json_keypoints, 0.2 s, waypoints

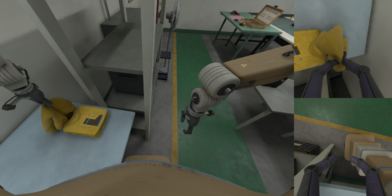R 293 -190 131, 0 0 -100, -100 -1 0, 36, tips 0 -26 146, 0 26 147. L 375 525 211, 16 35 -92, 15 92 37, 0, tips 0 2 145, 0 -14 144. Base. Head 0 52. Camera 93 2 619, 61 0 -79, 0 -100 0
{"right": {"points": [293.1, -189.5, 251.2, 321.2, -189.4, 131.3, 265.6, -189.7, 131.1], "thumb": [0.0, -26.3, 146.2], "index": [0.0, 25.9, 146.8]}, "left": {"points": [355.4, 482.9, 321.9, 376.1, 533.9, 214.8, 373.1, 515.5, 207.4], "thumb": [0.0, 2.1, 145.0], "index": [0.0, -14.3, 144.4]}, "base": [0.0, 0.0, 0.000], "head": [0.002, 0.908]}

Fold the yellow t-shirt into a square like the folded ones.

{"right": {"points": [293.0, -189.5, 251.4, 321.4, -189.5, 131.5, 265.3, -189.8, 131.3], "thumb": [0.0, -26.5, 146.2], "index": [0.0, 26.2, 147.0]}, "left": {"points": [351.6, 498.4, 346.1, 371.2, 543.7, 236.3, 368.2, 524.9, 229.8], "thumb": [0.0, -20.5, 130.2], "index": [0.0, 18.0, 127.0]}, "base": [0.2, -0.1, 0.000]}
